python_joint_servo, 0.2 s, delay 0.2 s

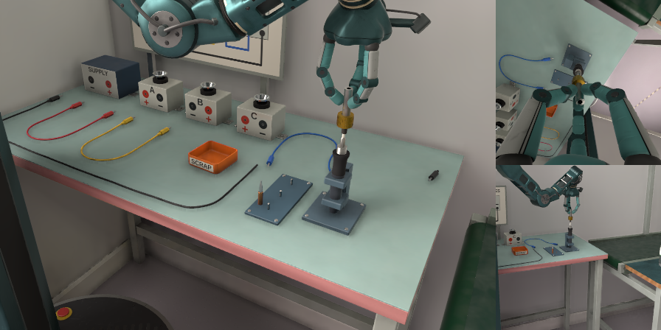R joints 22 40 84 39 -104 127, 577 -131 1042, 1 0 -100, -68 -73 -1, 9, tips 0 -11 152, 12 7 152, -12 7 152. Torso joints 757. Camera 329 -806 1320, 11 86 -51, 99 -12 2
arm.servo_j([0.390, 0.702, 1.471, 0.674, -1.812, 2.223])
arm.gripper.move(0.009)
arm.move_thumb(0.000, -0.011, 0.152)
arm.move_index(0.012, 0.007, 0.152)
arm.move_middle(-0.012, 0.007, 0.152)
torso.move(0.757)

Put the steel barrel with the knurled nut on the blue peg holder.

arm.servo_j([0.312, 0.708, 1.756, 0.580, -1.928, 2.579])
arm.gripper.move(0.000)
arm.move_thumb(0.000, -0.002, 0.148)
arm.move_index(0.002, 0.003, 0.148)
arm.move_middle(0.001, 0.003, 0.147)
